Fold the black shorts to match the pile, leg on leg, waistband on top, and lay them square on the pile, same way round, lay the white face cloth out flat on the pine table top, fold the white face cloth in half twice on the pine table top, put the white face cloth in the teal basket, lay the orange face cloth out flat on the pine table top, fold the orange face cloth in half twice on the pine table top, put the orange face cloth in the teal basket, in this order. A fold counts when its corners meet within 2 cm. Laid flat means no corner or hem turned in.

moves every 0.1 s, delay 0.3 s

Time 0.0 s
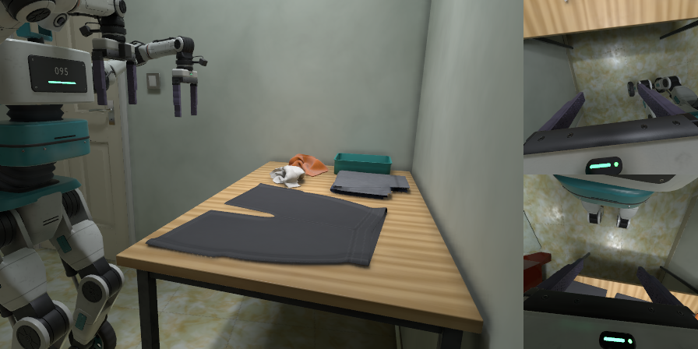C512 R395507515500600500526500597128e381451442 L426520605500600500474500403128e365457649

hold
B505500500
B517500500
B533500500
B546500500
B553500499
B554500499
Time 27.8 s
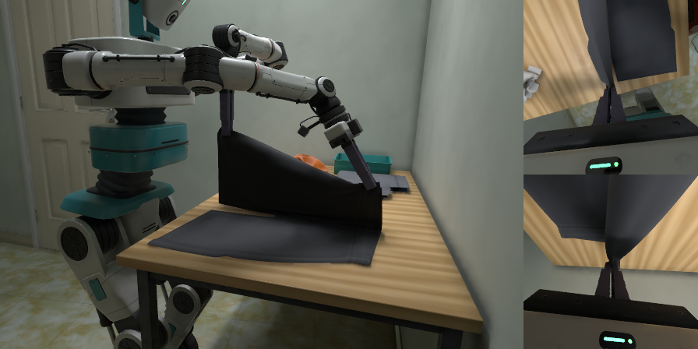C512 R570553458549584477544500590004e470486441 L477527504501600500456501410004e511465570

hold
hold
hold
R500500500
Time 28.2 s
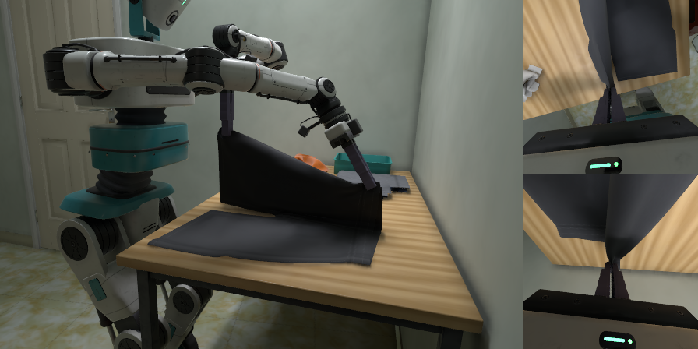C512 R570553459549584476543501590004e471486442 L477527505501600500456501410004e511465571

hold
hold
hold
hold
hold
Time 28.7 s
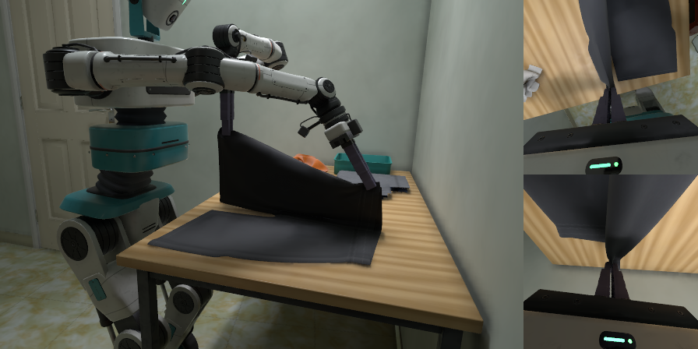C512 R570553459549584476543501590004e471486442 L477527505501600500456501410004e511465571

hold
R500500498501500500500 L499500497
R499500497502500499500 L497500493
R498500494503500498500 L496501489500500501500
R497501492503500498500 L494502485499499501500
R497502491504500498500 L493503481499499501500
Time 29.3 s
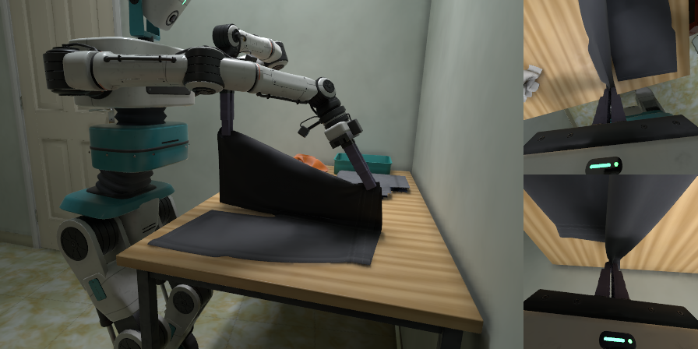C512 R570553459549584477543500590004e470486442 L476527504501600500456501410004e511465570

R497502490505500498500 L491503478499500502500
R496502489506500498500 L491504477498500502500
R496502490505500498500 L491505478
R496503490504500498500 L490506479
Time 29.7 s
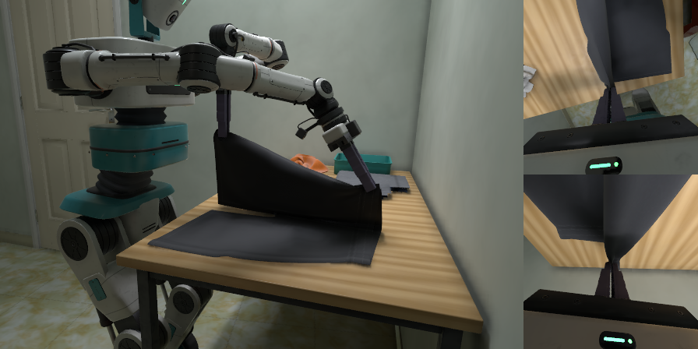C512 R569553456551584481543495590004e469486434 L474528498500600500457500410004e511465563

R495504490504500498500 L490507479499500501500
R495504490505500498500 L490508480
R496504491505500498500 L491509480498500501500
R496505491504500498500 L491510480498500501500
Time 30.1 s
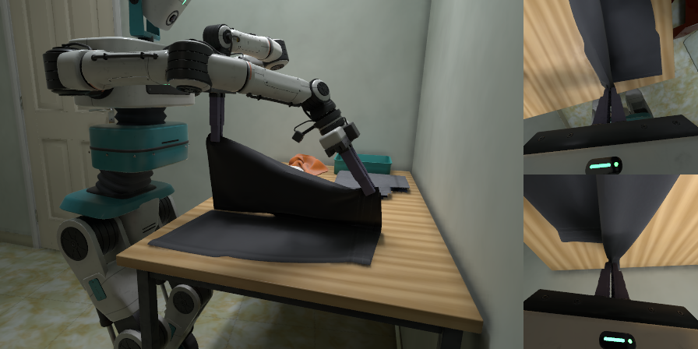C512 R567554451554583487542487590004e466486425 L470530488498600499457498410004e511465553

R496505491504500498500 L491510480
R496505491504500498500 L491511480499500501500
R496505491504500498500 L491511481
R496506491504500498500 L491512482499500501500
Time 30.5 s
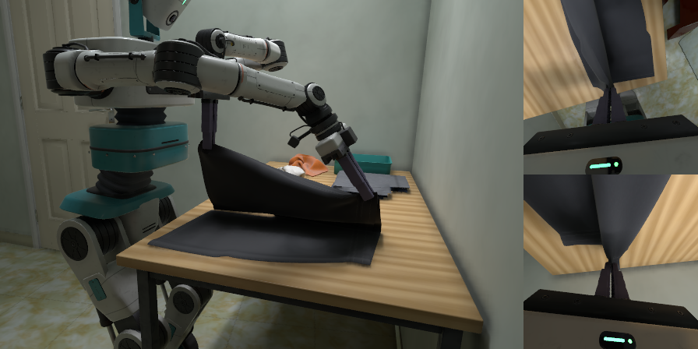C512 R565556447556582492542480589004e462487417 L466534480496600497457496410004e510467544

R496506491504500498500 L491513482498500501500
R496507492504500498500 L492514482e495504486
R497507492504500498500 L492514483499500501500
R497507492504500498500 L492514483499500501500
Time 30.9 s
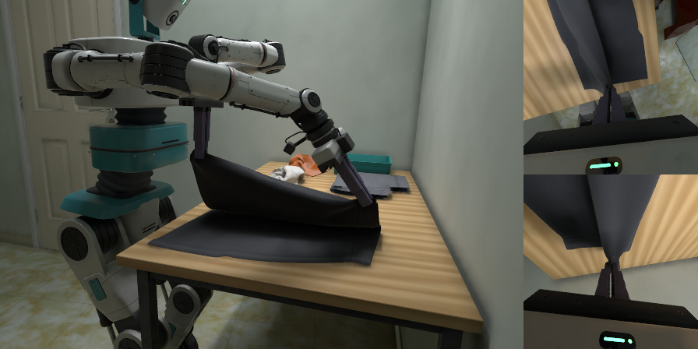C512 R563559443559581497541473587004e459489410 L462539471495600497457495410004e507470536

R497507492504500498500 L492515483
R497508492504500498500 L492516484499500501500
R497508493504500498500 L493517485498500501500
R497508494504500498500 L493518486498500501500
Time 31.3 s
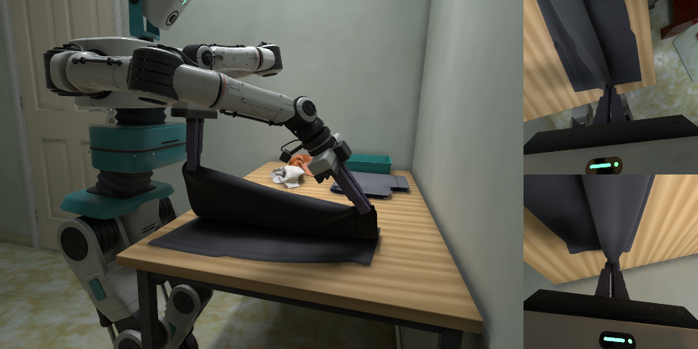C512 R562562440561579502540467585004e455492405 L458546464494600495458493410004e505473529

R498508494504500498500 L493519487499500501500
R498509494504500498500 L494519487499500501500
R498510494505500498500 L494520488
R498510495505500498500 L495520489499500501500
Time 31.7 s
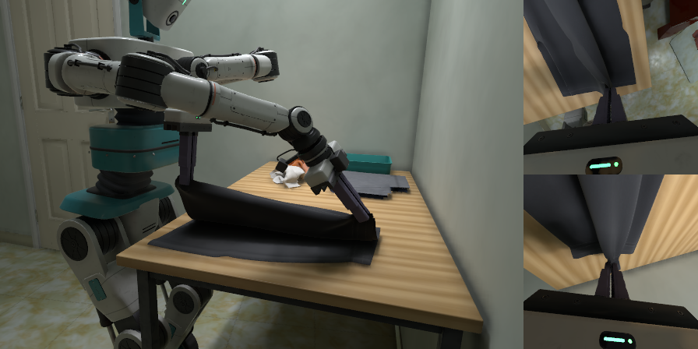C512 R560565437563577506539461583004e451495401 L455553457493600494458491410004e502478523

R498510495504500498500 L495521490498500501500
R499510496504500498500 L496522492498500501500
R499510497505500498500 L496522494
R499511497505500497500e496506497 L497522495499500502500e498511497
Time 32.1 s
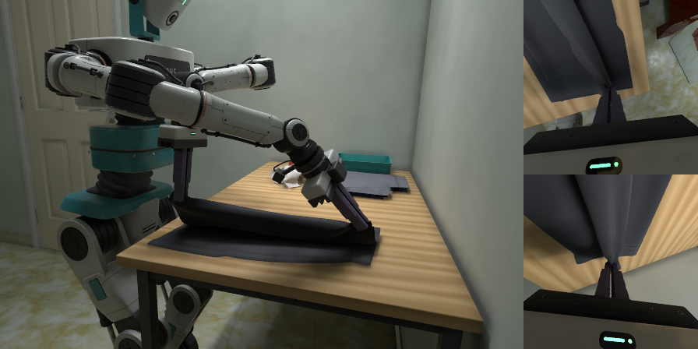C512 R559569434565575512538454581004e448498398 L453562452492599493458490410004e499483518

R500511497505500497500e496509498 L498522495
R500510499504500498500 L498520497
R500508500503501498500 L498518498499501501500
R500506500502501499500 L499513499
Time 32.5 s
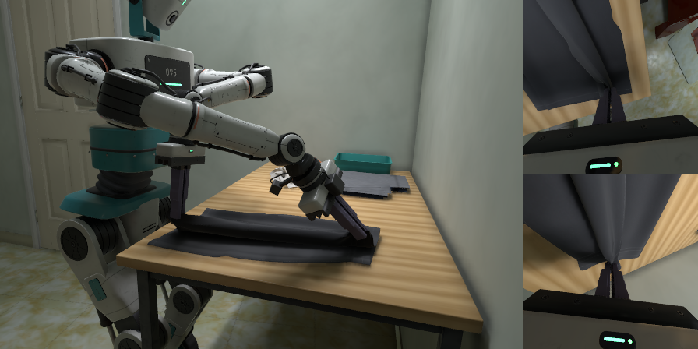C512 R558574433568572517536448578004e446501397 L451572449491599491458488410004e498489516

R501504500502500499500 L500508500
R501502500 L500505500
hold
hold
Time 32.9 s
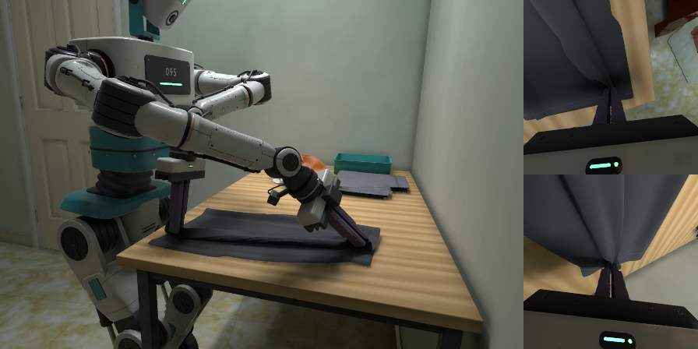C512 R558578432569569520535444575004e444505396 L451580447489599490457487410004e497493515

hold
R501499500 L500496502
R501497501499500500500 L501491504500500500500
R501494502498500501500 L502485507500500499500
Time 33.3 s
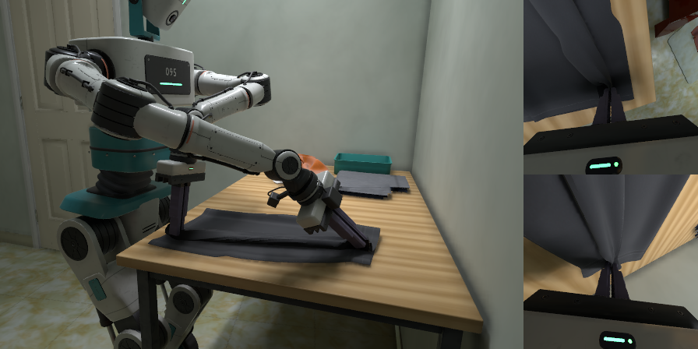C512 R558578432570569520535443574004e444505396 L451581447490599490458487410004e497494515

R501491502498500501500 L503480509501500498500
R502489503497500501500 L505475512501499497500
R502488505497500502500 L505472514502499497500
R502488506497500502500 L506471516502500497500e506476510
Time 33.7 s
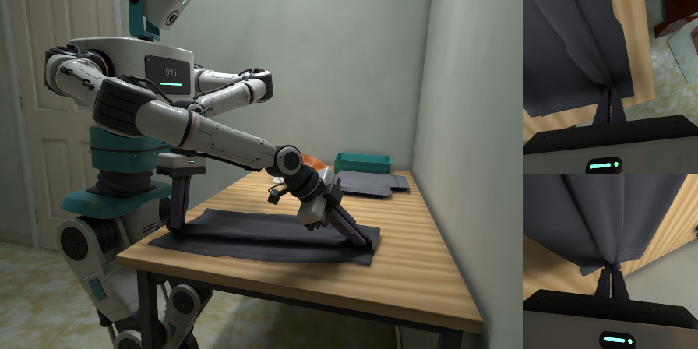C512 R558576433569570519535445576004e445504396 L451576450491599490457487410004e498492516

R501488506497501501500 L507471516
R501488506496501501500 L507472517502500499500
R503487507495500502500 L508473519502500499500
R503488507496500502500 L508474520502500499500
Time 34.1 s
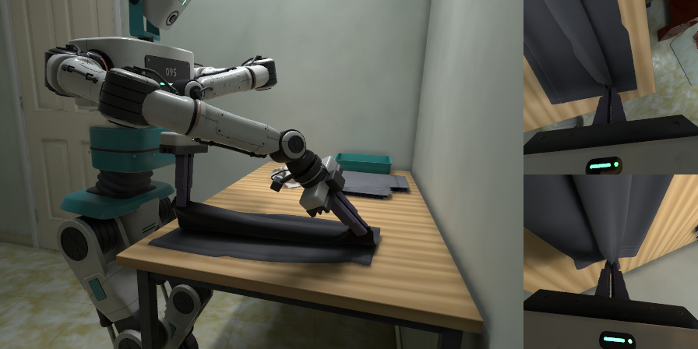C512 R559571435567572516536449578004e447501397 L454564456496600492458490410004e501483520

R504488508496500502500 L508475520502500499500
R504489509496500502500 L509476521502500499500
R504489510496500502500 L509477522502500499500
R504489510495500502500 L510478523503500500500
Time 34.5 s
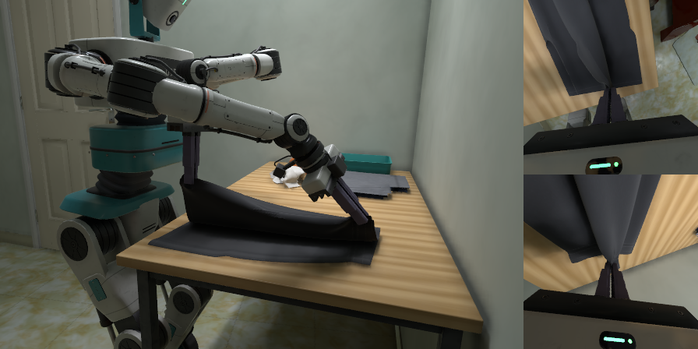C512 R560566438565575511538455581004e449497399 L458552464497600494458493410004e504475527

R505489510495500502500 L510478524
R505490510495500502500 L510479525502500499500
R505490510495500502500 L510481525502500499500e504486524
R505491511495500502500 L511482526
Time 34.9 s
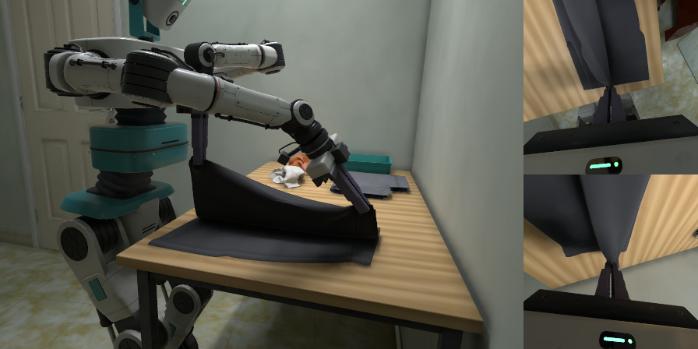C512 R562561442563577506539462584004e454493403 L462542474498600496458496409004e507470536

R505492511496500502500 L512483527502500499500
R506492513496500502500 L512485528
R506492513495500502500 L511486528502500500500
R506493514494500502500 L512489529502500500500
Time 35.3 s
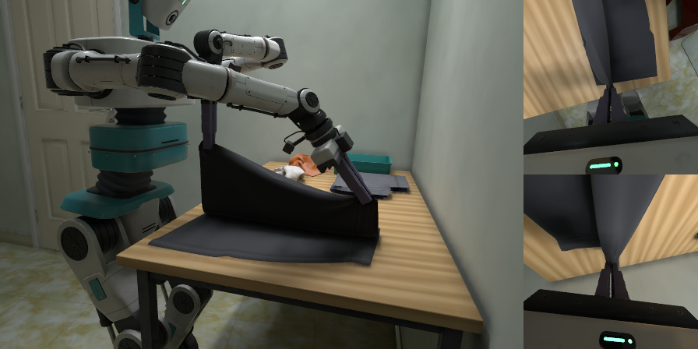C512 R564557447560580501540469586004e458489410 L467533485499600498458498409004e510465547

R506495514494500502500 L513491529
R506496513495500502500 L512493526
R506497511496500501500 L510495523
R504497508497500501500 L507498517
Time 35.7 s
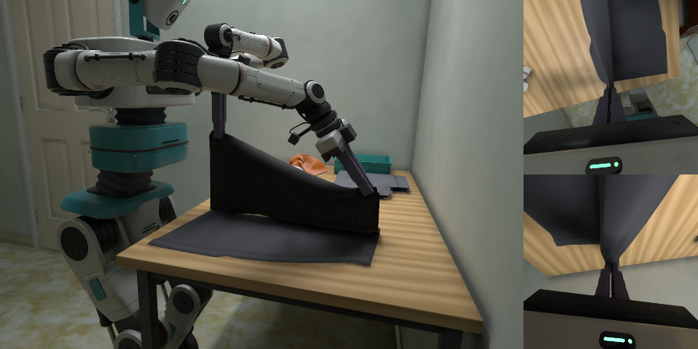C512 R567554453558582495541477588004e463487418 L472528497500600500458499409004e511463560

R503498505 L504499510
R501500501 L501500502
R499502498501500499500 L498501495
R498502494502500499500 L494503488
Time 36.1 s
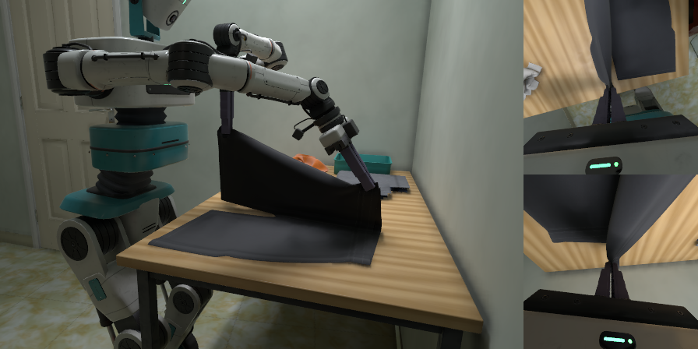C512 R569552457556583491541482589004e467486426 L476526506500600500458500409004e511465572

R496503492503500499500 L492505483
R496505490504500498500 L491508479
R495506489504500498500 L490510477
R495507489505500498500 L489512477
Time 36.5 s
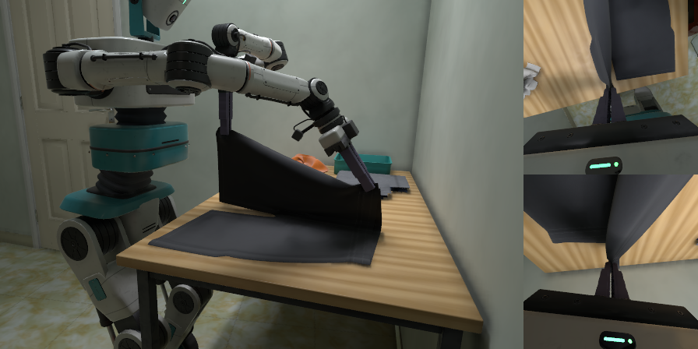C512 R568553456556582492541480589004e466486425 L475527503500600500458500409004e511464570

R495507489505500498500 L490514478
R495508488505500498500 L490515479e498503476
R495509488504500498500 L491516479e497502477
R495509489504500498500 L491517480
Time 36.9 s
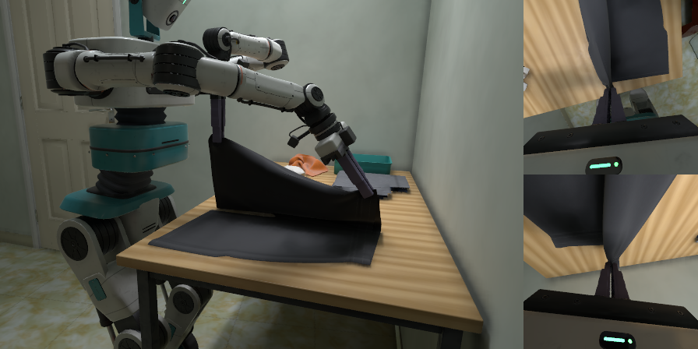C512 R566556451559581498541473587004e463488417 L470532494500600501458501409004e511465558

R495509490505500498500 L491517480
R495509489505500498500 L490517480
R495509490504500498500 L491518481
R496509490504500498500 L491519481
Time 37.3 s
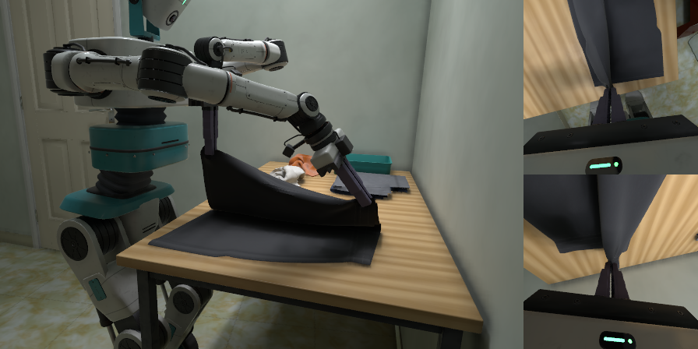C512 R564559446561579503540466585004e458491410 L466539485500600501458501409004e510467547

R496510491504500498500 L492519481
R496510491504500498500 L492519482
R497510492503500499500 L492519482
R497510492503500499500 L492520483
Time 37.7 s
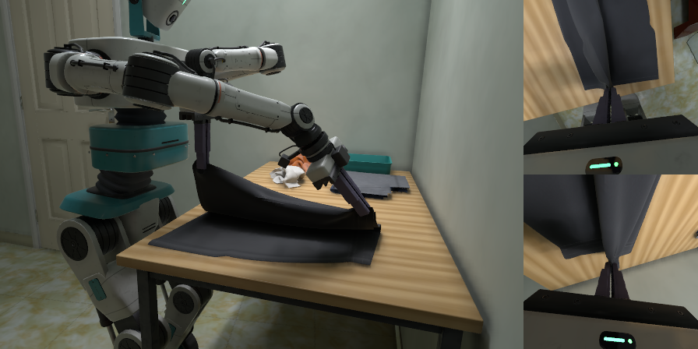C512 R562564442564577508539459583004e454494404 L462547476500600501457501409004e508471537

R497509493503500498500 L492521483499500500500
R496510493503500498500 L492522484
R497510494503500499500 L493522484499500500500
R498510494503500499500 L493522485498500501500
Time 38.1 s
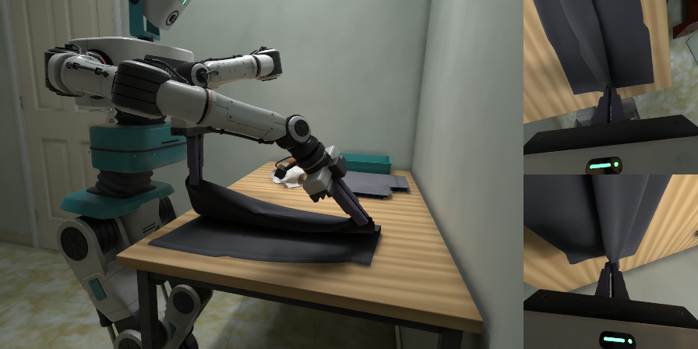C512 R560568438565575511538455581004e451497401 L459556468500600501458500409004e505476528

R498510494 L494523486
R498510494501500499500 L494524487
R498510495 L494524489499500500500e492511488
R498510496 L495522490
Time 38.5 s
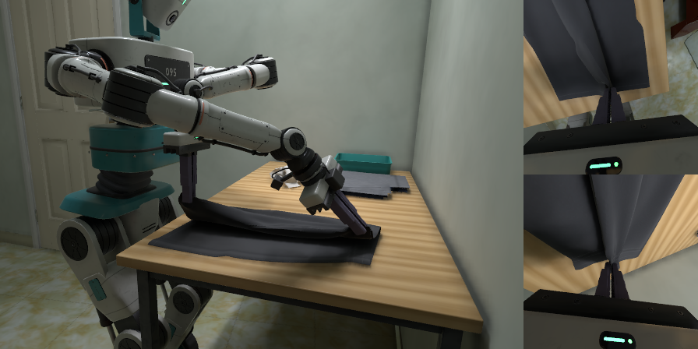C512 R559573435567573515537451579004e448500398 L456566462499600499458499409004e501482521

R499508497 L496519492
R499506498 L498514494499500501500
R499504499 L499509497
L499505499499500500500
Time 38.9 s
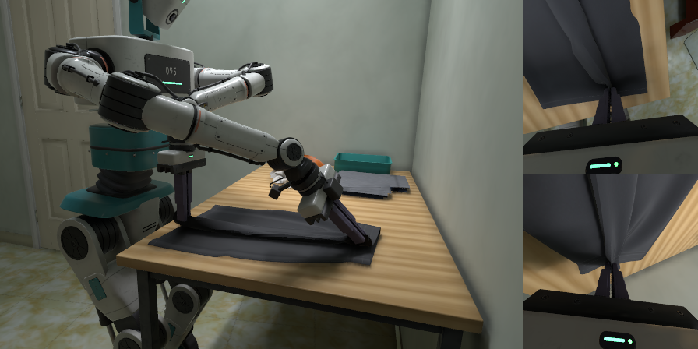C512 R558577433567573515536450579004e447502398 L453576457499600498458498409004e498487516

hold
hold
hold
R500500498 L499501497499500501500
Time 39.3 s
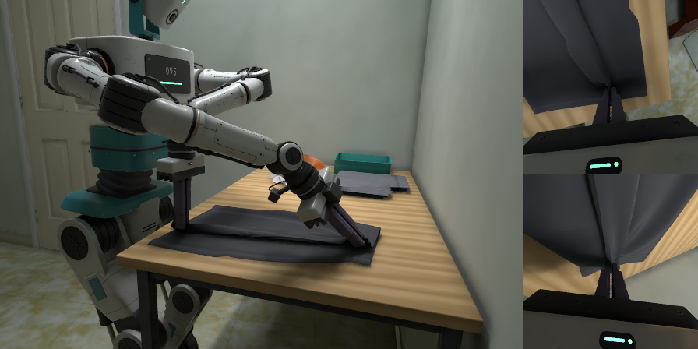C512 R558578433567572515536450579004e446503398 L453580456499600497458497409004e497490515

R499500496 L497501495498500501500
R499501495 L497502494498500501500
R499501495 L496502494498500501500
L497501495
hold
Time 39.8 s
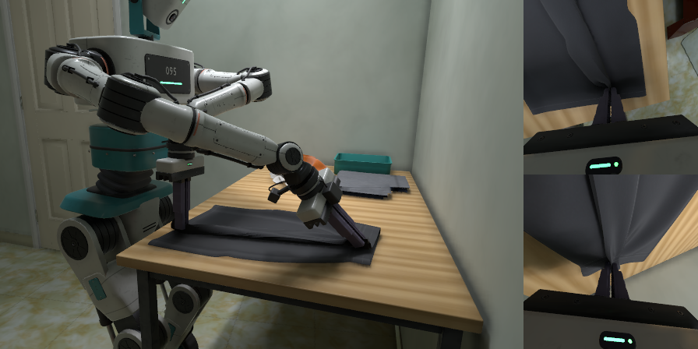C512 R557578432567573515536450579004e446503398 L452580455498600496458495409004e497491515

hold
L500501500
R500499500500500500511 L500501500499500500512
R500498499 L500500499499500501500
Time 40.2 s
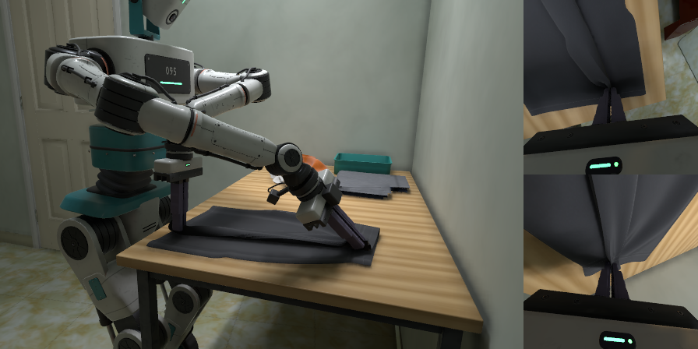C512 R557578431567573515536450579004e445503397 L451580453497600494458494410004e496491514

R500496498500501500523 L500499499499500501524
R500495499 L499498499499500501500
R500494499500500500529 L499497499499500501527
R499494499 L500496499499500500500
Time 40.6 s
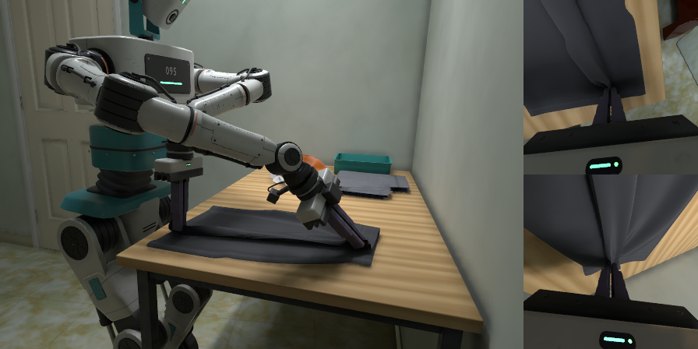C512 R557578431567573515536450579004e445503397 L451580453497600493458493410004e497491515

R499494499499500501506 L500496500499500500506
R499495498498500501500 L500496500499500500500
R500495498498500501506 L500496499499500501506
R499495498 L500496499499500501500
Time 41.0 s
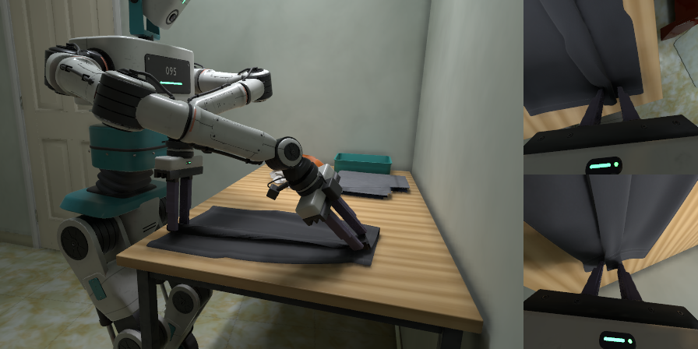C512 R557575430567573514537451579040e445502396 L451579453496600492458491410039e497491516

R499495499499500500506 L499495499499500500506
R499495498498500501500 L499495499499500500500
R499495498 L499495499
L500497499499500501500
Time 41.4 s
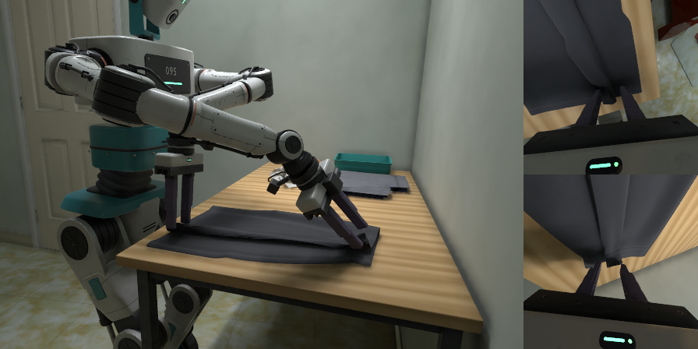C512 R556573430566574513538453580052e445500396 L451577452495599490458489410051e498490517

hold
L501500500500500500500
hold
L500500500
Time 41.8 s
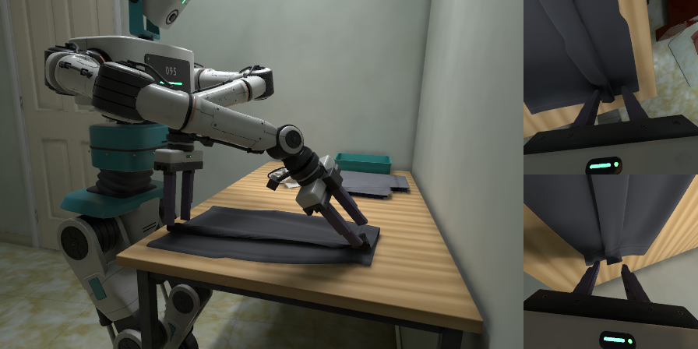C512 R556571429565575512538454581051e445499395 L451575452495599489458488410051e499490517

R500500500500500500504
R500497501499500502500 L501496502
R499492502499501504513 L502491505501501500500
R498487504498502507500 L504485508501501499500
R497484506498503510512 L505481510501502499500
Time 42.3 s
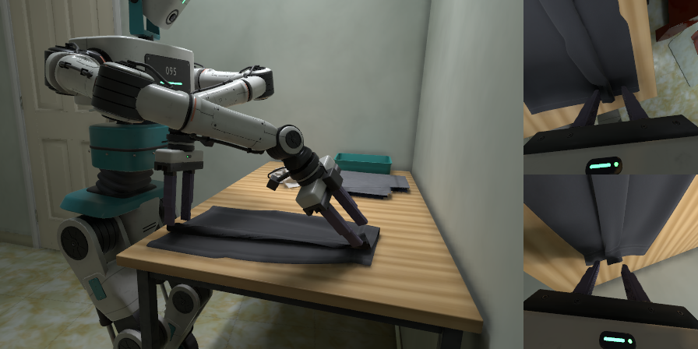C512 R556571429565575511538455581052e445499395 L451575452495599489458488410051e499490517

R496484507497504512500 L507480514502502499500e507484511
R494486508497504514506 L509481517502503499500e507484512
R491491510499507513500 L511485520502506499500e509488516
R490496511501511510505 L512489523502509499503e511491520
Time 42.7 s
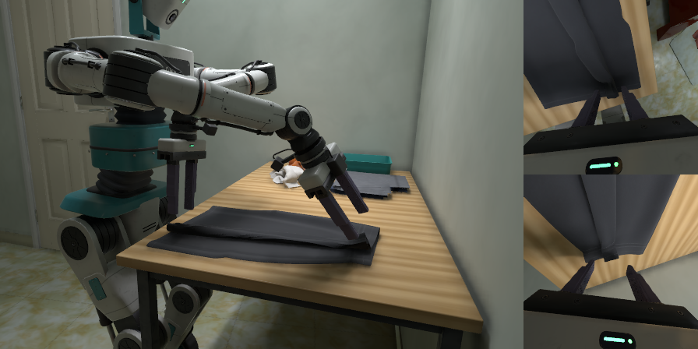C512 R555565431556583507546462580076e449494398 L453568456496599491456490411051e501486520

R487501512502512509500 L514492526502510499500e511493522
R486501512502512509506 L515492529502511499500e512493526
R484501514502512510500 L516493531502511499500e512493529
R482501514502513510506 L518494532502511499504
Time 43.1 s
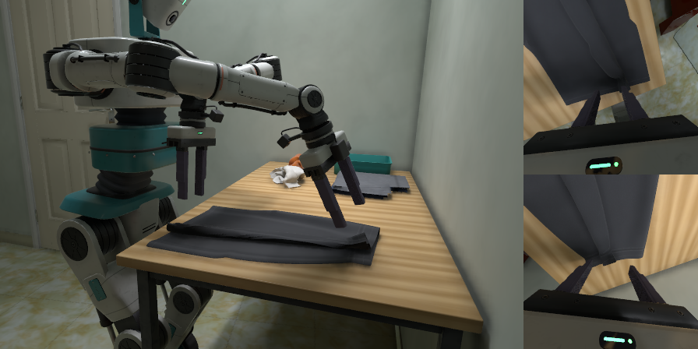C512 R551562435541591501562471573087e455489405 L458562465497600493447492416051e505480527

R481501514502513509500 L519495533502511499500
R481501515503512509505 L519495533502510499500
R481501515503512509500 L519496533502510499500
R480501514502512509506 L520496533502511499500
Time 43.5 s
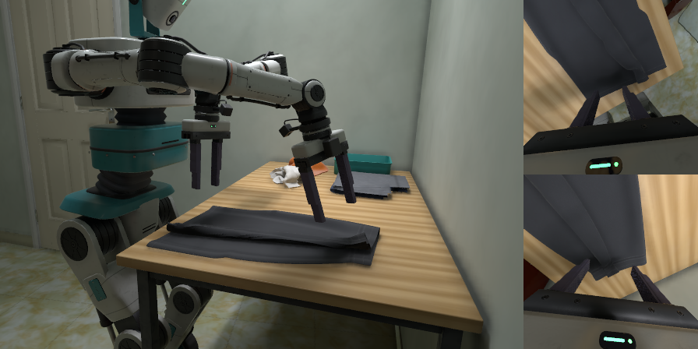C512 R544563441528596497578479559099e458487410 L465559479497600496433495426055e510478539

R480501513502512510500 L520497532502511498500
R481501513503512510505 L519498530502511498503e501495532
R482502512503512509500 L519499527502511499500e500496532
R483502510502512508500 L519499524501511499504e498497530
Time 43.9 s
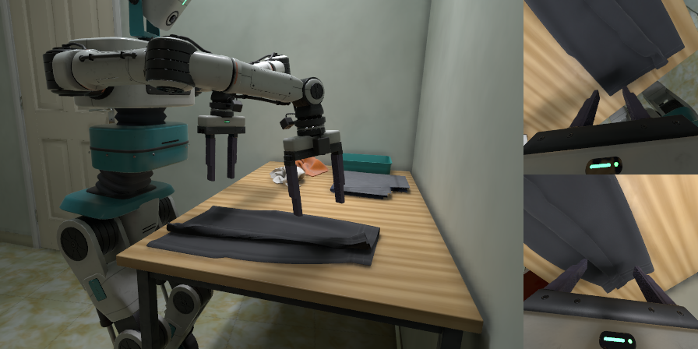C512 R535563448514599497590489543110e460486413 L474557493498600498422497437055e514477556

R483502510501511505500 L519500522501512499500e497500527
R483502510501511502504 L519500521501514499500
R483503508500510501500 L520500520501516500500
R483504509500510500500e497496494 L522500519500516500500
